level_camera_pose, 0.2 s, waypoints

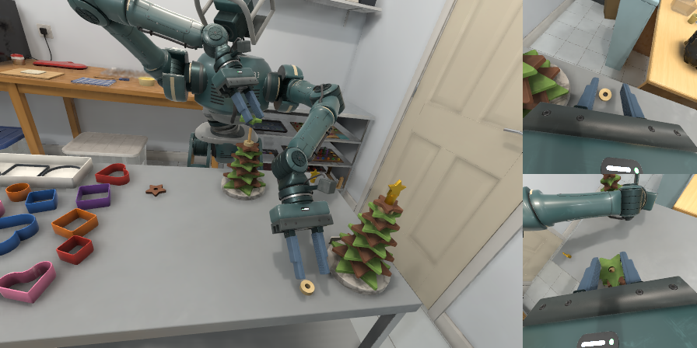R 6 179 600, 57 70 -43, -60 0 -80, 36. L 144 353 289, 24 60 -76, -95 -1 -32, 40. Base. Camera 1205, 7 50 86, 99 -15 0
R502545400557570457440500420036 L536588322524560424405499468040 B500500500

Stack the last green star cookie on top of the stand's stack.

R502546400557571458441500420034 L536589323524560424405499469040
